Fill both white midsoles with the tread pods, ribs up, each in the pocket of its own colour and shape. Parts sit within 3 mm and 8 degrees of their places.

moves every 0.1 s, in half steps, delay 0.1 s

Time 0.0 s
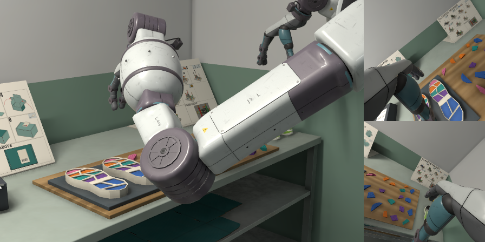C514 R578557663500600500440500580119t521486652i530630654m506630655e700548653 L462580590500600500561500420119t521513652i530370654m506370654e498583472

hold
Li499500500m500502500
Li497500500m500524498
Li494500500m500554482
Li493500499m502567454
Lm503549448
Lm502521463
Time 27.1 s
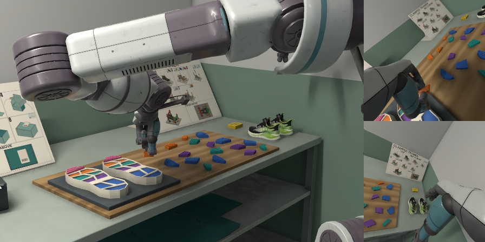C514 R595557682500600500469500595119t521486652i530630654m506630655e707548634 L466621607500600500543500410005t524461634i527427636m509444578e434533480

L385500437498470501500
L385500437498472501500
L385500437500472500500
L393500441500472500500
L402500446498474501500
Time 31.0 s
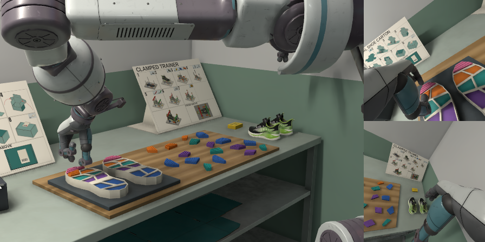C514 R595557682500600500469500595119t521486652i530630654m506630655e707548634 L424621588500600500576500435016t524468634i525415635m509446588e435516469

L565500596500494500500e492600566
L572500606498494501500m500500502
L576498610500494503500
L578502609500494500500
L578500609500494500500
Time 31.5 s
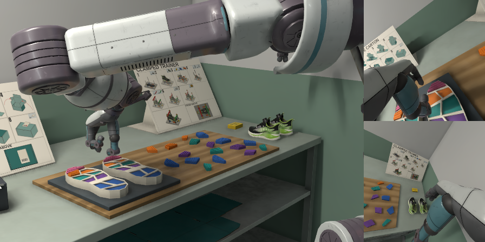C514 R595557682500600500469500595119t521486652i530630654m506630655e707548634 L442621614500600500579500439017t524468634i525415635m509446593e435543490

L576500610501494502500e524590617
L576500610501494502500e532578621
L576502610500494503500e539572624
L578502609500494500500e547564625
L579516608500494500500e553560623
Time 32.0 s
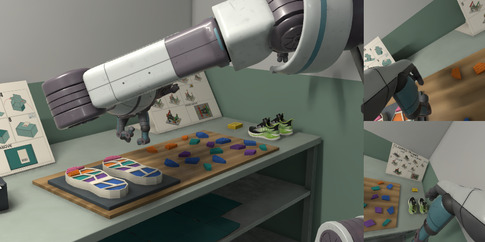C514 R595557682500600500469500595119t521486652i530630654m506630655e707548634 L462620643500600500582500443017t524468634i525415635m509446593e444564522

L576522608501494502500e561552620
L572524601501496502500e563542610
L564526592501496502500e562534599
L554526575501496502500e555526579
L543522560501496502500e545518563
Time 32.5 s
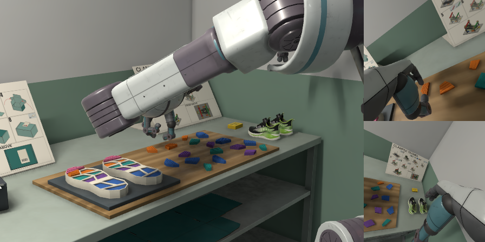C514 R595557682500600500469500595119t521486652i530630654m506630655e707548634 L481626669500600499585499448017t524468634i525415635m509446593e460574549

L529516541
L517516525
L506512511
hold
L500500500
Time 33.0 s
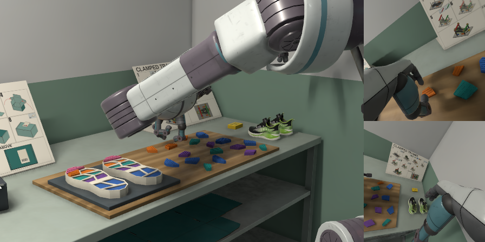C514 R595557682500600500469500595119t521486652i530630654m506630655e707548634 L486630677500600500586500449017t524468634i525415635m509446593e465576556

hold
L500502500
L500512500
L499520498
L499522498
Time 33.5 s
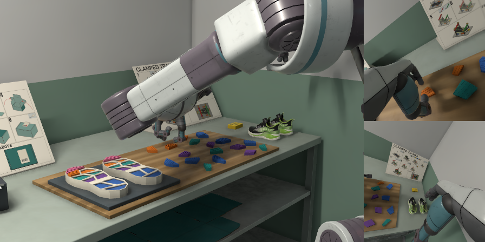C514 R595557682500600500469500595119t521486652i530630654m506630655e707548634 L486632677500600500586500449017t524468634i525415635m509446593e466577555

L499518498t500498499i500501500
L500512500t500495499i500505500
L500508500
Lt500497500i500505500
Li500505500
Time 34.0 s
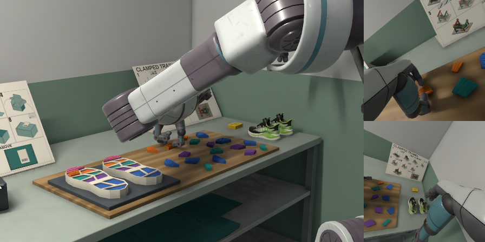C514 R595557682500600500469500595119t521486652i530630654m506630655e707548634 L486635677500600500586500449010t524464633i526420635m509446593e466578555

Lt500503500i500501500
Lt501501499i501502499m500500498
L500500500t501499499m500500496
L500490500t500497500i500503499
L499478498t500497500i500503499m500500496
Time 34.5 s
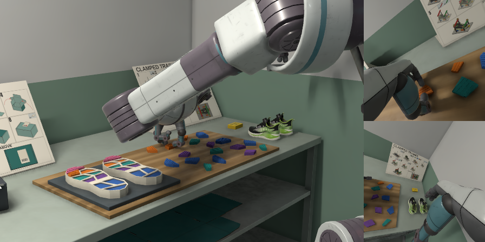C514 R595557682500600500469500595119t521486652i530630654m506630655e707548634 L486634677500600500586500449010t524465633i527422635m509446589e466578555

L493464490i500504499m500500496
L486460478t500496499m500500496
L471468459500502500500t501495498i501505499m500500496e463480461
L459478439500504500500t501494498i501505498m500500496e451478439
L442480416499506498500i501506498m500500496e440472415
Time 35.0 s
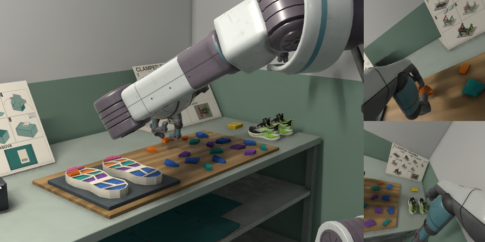C514 R595558682500600500469500595119t521486652i530630654m506630655e707548634 L480626669499600500585501448010t524464633i526423635m509446583e459574547

L432474401499506498500t500494498e435464394
L425472391499506498500m500499497e433454382
L424478387499506498500e439446376
L421488386499508498500e445438371
L421494386499508498500e452430371
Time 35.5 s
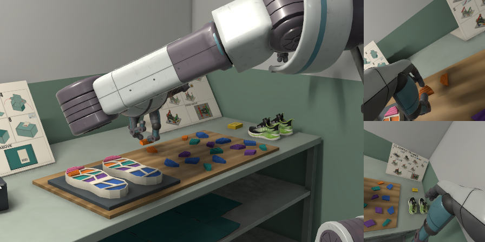C514 R595557682500600500469500595119t521486652i530630654m506630655e707548634 L462621641500600500582500442010t524465634i526423636m509445579e442562517

L423502385499508498500e459422373
L423502385500506500500e467414377
L423498388500506500500e475402381
L424498390499508498500
L428500394499506498500
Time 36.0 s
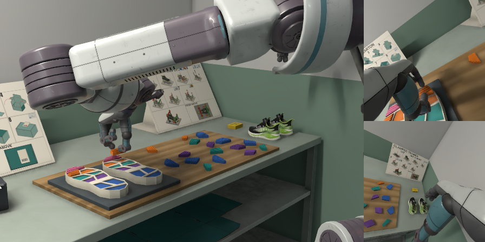C514 R595557682500600500469500595119t521486652i530630654m506630655e707548634 L442621612499600500578501437010t524465634i526423636m509445579e435538486

L435502401499506498500
L445498421
L456500438500504500500
L470506457
L481510472499502498500
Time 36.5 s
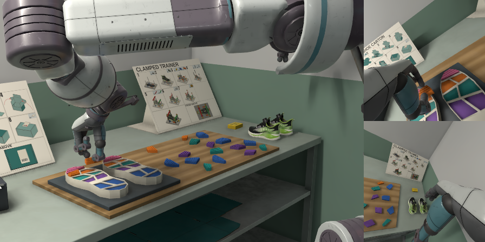C514 R595557682500600500469500595119t521486652i530630654m506630655e707548634 L429621592499600500575501434010t524465634i526423636m509445579e435518470

L492506486
hold
L500500500
hold
L498502501
L498508501500498500500
L497516500500496500500
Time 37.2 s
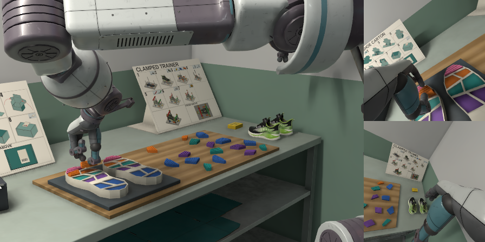C514 R595557682500600500469500595119t521486652i530630654m506630655e707548634 L427622591500600500575500434010t524465634i526423636m509445579e435517470

L497518500500496500500
L498516501
L500512500
L500508500t500495498i501504498
Lt500498499i500501499
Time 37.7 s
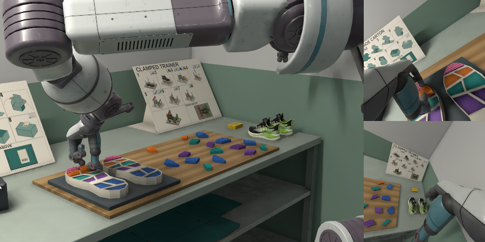C514 R595557682500600500469500595119t521486652i530630654m506630655e707548634 L427626591500600500576499435010t524465634i526423635m509445579e435520471

L500502500t500501500i500499500
hold
Lt500501500i500499500
Lt500502500i500498500
Lt500504500i499495501
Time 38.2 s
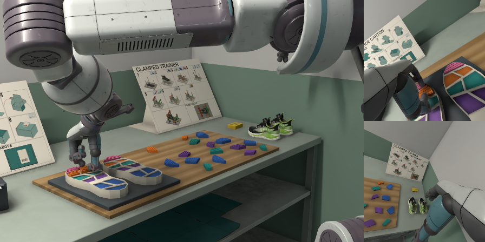C514 R595557682500600500469500595119t521486652i530630654m506630655e707548634 L427626591500600500576500435011t524466634i526422635m509445579e435520471

Lt500503500i499495501
Lt500501500i499495501
Lt500499500
hold
hold
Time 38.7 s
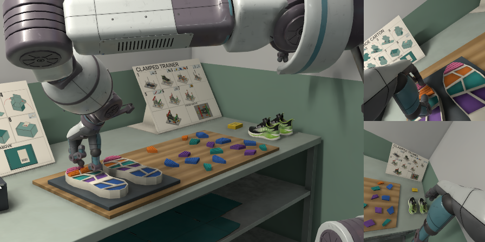C514 R595557682500600500469500595119t521486652i530630654m506630655e707548634 L427626591500600500576500435016t524468634i526418635m509445579e435520471

hold
L500490500
L500478503500498500500t500502500i499495501m500500501
L506472511500496500500t500501500m500501507
L514476522500492500500i500499500m500500507
L524486542500484500500i500501499m500500507
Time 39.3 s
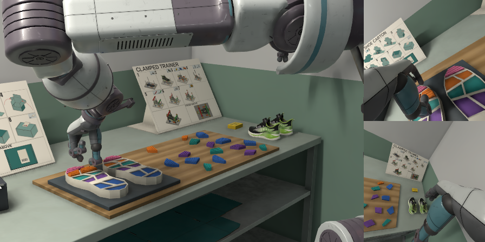C514 R595557682500600500469500595119t521486652i530630654m506630655e707548634 L428621593500600500578500437019t524469634i525413636m509446585e435520471

L533494563500476500500m500500507
L547502585498468501500m500501506
L556502601498460501500e506628611
L563502610498458501500m500500502e517628632
L566500613500458503500e530620645
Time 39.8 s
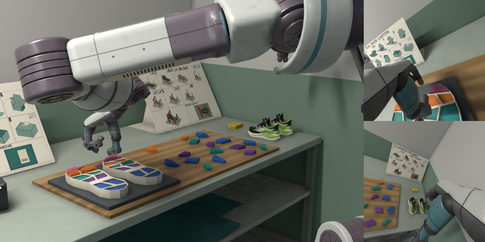C514 R595558682500600500469501595119t521486652i530630654m506630655e707548634 L440621614501600500593499463018t524469634i525415635m509446592e436546493

L567498615500456503500e543612656
L567502615498454501500e556600663
L569502618498454501500e567582668
L568500619500456503500
L566514610500458503500
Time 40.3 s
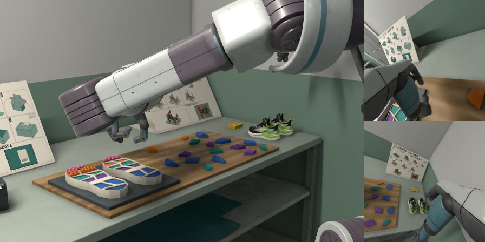C514 R595557682500600500469500595119t521486652i530630654m506630655e707548634 L457621644501600500600499502018t524469634i525415635m509446593e451569534

L560528600500462503500
L550534583500468503500
L540534565500474503500e566518588
L526528548501482502500
L516520531501488502500
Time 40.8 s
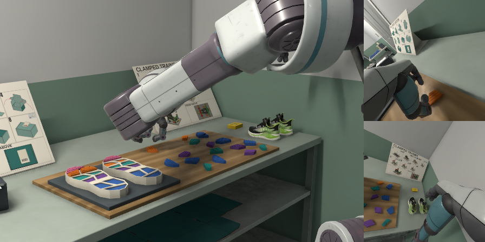C514 R595557682500600500469500595119t521486652i530630654m506630655e707548634 L469628664500600500596500529018t524469634i525415635m509446593e469577560

L508512514500494500500
hold
hold
hold
L500512500
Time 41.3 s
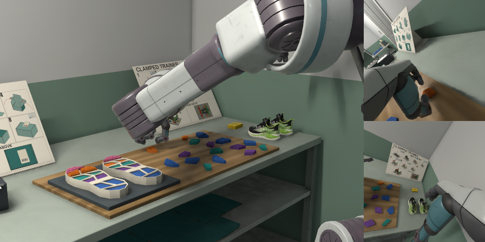C514 R595557682500600500469500595119t521486652i530630654m506630655e707548634 L470630666500600500595500532018t524469634i525415635m509446593e471578563

L500522500
L502526499
L500518500t500498500i500502500
L500512500t500495500i500505500
L500508500
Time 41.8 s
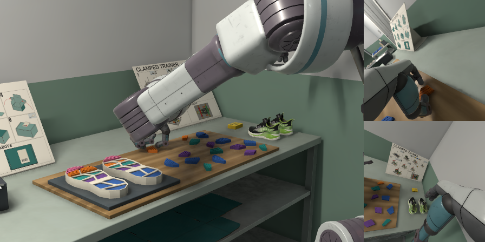C514 R595557682500600500469500595119t521486652i530630654m506630655e707548634 L470635665500600500595500532015t524467634i526417635m509446593e473580562

Li501505500
Li501505500
Lt500503499i500501499
Lt500500499i500502499m500500499
L500498500t501497498i501503498m500501496
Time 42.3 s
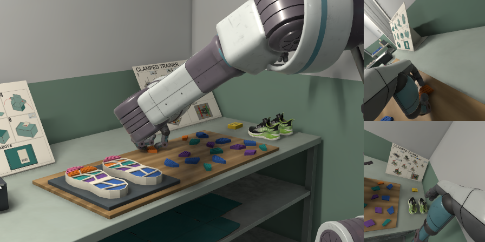C514 R595557682500600500469500595119t521486652i530630654m506630655e707548634 L470635665500600500595500532012t524466633i526421635m509446593e473580562

L500488500t500498499i500502499
L499478498500502500500t500497499i500504499m500500496
L496464491500506500500t500496499i500505499m500500496
L490454480500512500500m500500496e465480477
L480450460500520500500t500494498i501506498m500500496e447474453
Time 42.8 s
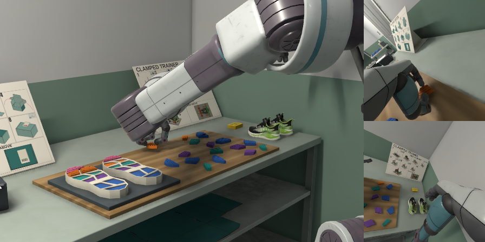C514 R595557682500600500469500595119t521486652i530630654m506630655e707548634 L469628664500600500596500527011t524465633i526421635m509446586e469577560

L471458442500530500500m500500496
L461470422500540500500
L454482407499548498500i501507498m500500497
L449490396500554497500
L446494393500556497500m500499498e419432340
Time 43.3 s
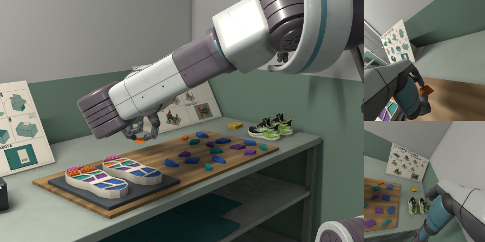C514 R595557682500600500469500595119t521486652i530630654m506630655e707548634 L459621643499600500600501490011t524465634i526422636m509446581e449569531

L448498391500556497500e430416338
L451500392500556497500e442406341
L453500398500554497500i501506497m500499499e457400350
L456502408500548497500e468396369
L462496426500540497500
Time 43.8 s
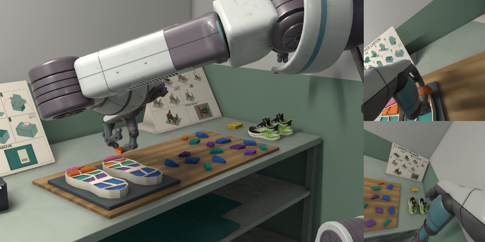C514 R595557682500600500469500595119t521486652i530630654m506630655e707548634 L447621617499600500584501445012t524465634i526422636m509445579e436545493

L471500439500532497500
L480506457500522497500
L485510474502514499500
L493510488
hold
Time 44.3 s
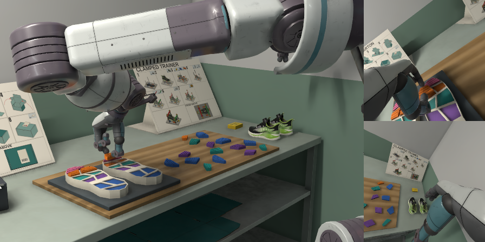C514 R595557682500600500469500595119t521486652i530630654m506630655e707548634 L442622607500600500572500431012t524465634i526422636m509445579e434533481

hold
L497508500500498500500
L497516500500496500500
L497520500
L497516500500498500500
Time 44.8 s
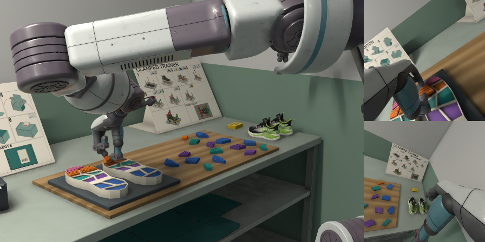C514 R595557682500600500469500595119t521486652i530630654m506630655e707548634 L441625607500600500573500432012t524465634i526422636m509445579e434534481

L499512498
L500508500t501495498i501505497
Lt500498499i500502499
Lt500501500i500500501
Li500499501
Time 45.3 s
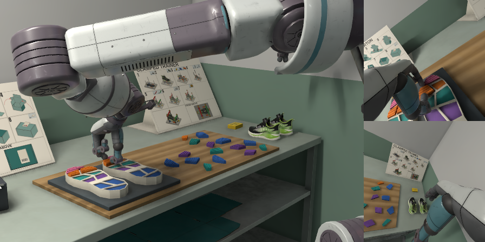C514 R595557682500600500469500595119t521486652i530630654m506630655e707548634 L441626607500600500574500432012t524466634i526422636m509445579e434535481

Lt500501500
Lt500502500i500498500
Lt500503500i499495500
Lt500502500
Lt499500500i499495501
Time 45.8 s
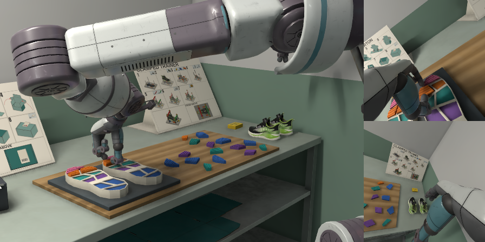C514 R595557682500600500469500595119t521486652i530630654m506630655e707548634 L441626607500600500574500432016t524469634i526419635m509445579e434535481

Lt500499500i499496501
hold
hold
Li499497502
L500502500498500501500
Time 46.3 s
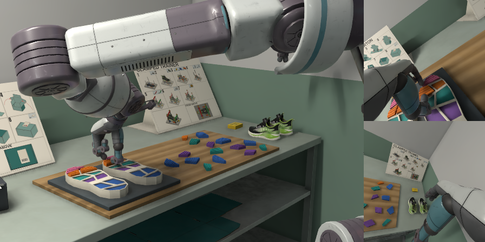C514 R595557682500600500469500595119t521486652i530630654m506630655e707548634 L441626607500600500574500432016t524468634i526417635m509445579e434535481

L500502500495502504500
L502502499494504505500t500496499i500502500m500501514
L502504499492504506500t501494500i501505500
L504504499494502505500
Lt500497500i501505500
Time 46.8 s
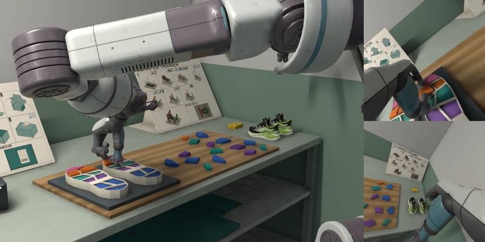C514 R595557682500600500469500595119t521486652i530630654m506630655e707548634 L441626606495600496572501431011t524464634i526420636m509446592e434536483

Lt500501499i500501499
Lt500499498i500503498m500500498
Lt500497497i501505497m500501496
hold
L500496500t500495498i501506498m500500496
